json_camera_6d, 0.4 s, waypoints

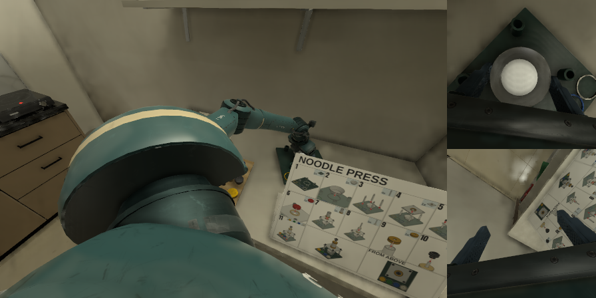R 382 180 139, 0 75 66, -40 -61 69, 110. L 382 22 777, 46 51 73, 43 59 -68, 91. Base. Head 66 42. Camera 589, 0 -75 -66
{"right": {"position": [0.382, 0.180, 0.139], "rotation": [-0.917, 0.265, -0.298, -0.399, -0.609, 0.686], "gripper": 0.110}, "left": {"position": [0.382, 0.022, 0.777], "rotation": [0.775, -0.630, -0.050, 0.433, 0.587, -0.684], "gripper": 0.091}, "base": [0.000, 0.000, 0.000], "head": [1.159, 0.726]}

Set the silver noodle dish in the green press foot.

{"right": {"position": [0.382, 0.180, 0.139], "rotation": [-0.917, 0.265, -0.298, -0.399, -0.609, 0.686], "gripper": 0.110}, "left": {"position": [0.383, 0.030, 0.783], "rotation": [0.775, -0.630, -0.050, 0.433, 0.587, -0.684], "gripper": 0.087}, "base": [0.000, 0.000, 0.000], "head": [1.159, 0.726]}
